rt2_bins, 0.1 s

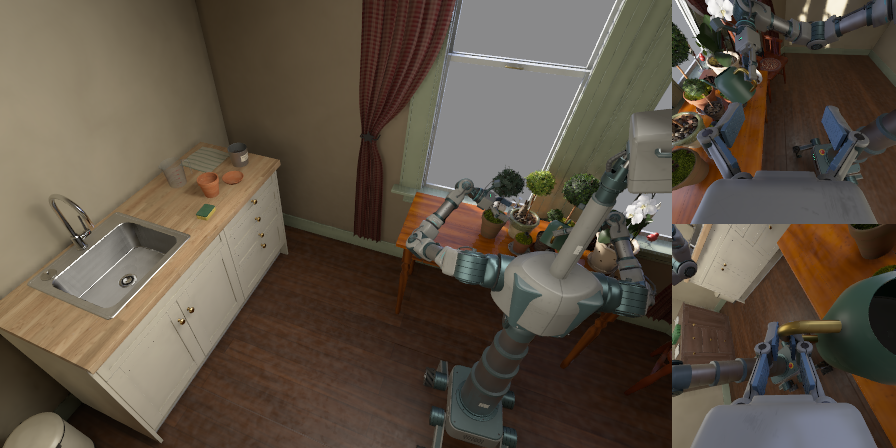R 540 -180 322, 0 83 -55, 71 -39 -59, 12. L 470 63 450, -15 -94 -32, -99 15 1, 96. Base. Camera -876 431 1515, 70 21 -69, 28 -96 -1

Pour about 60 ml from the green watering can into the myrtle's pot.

0 128 128 128 128 128 128 254 128 128 128 128 128 128 0 128 128 128
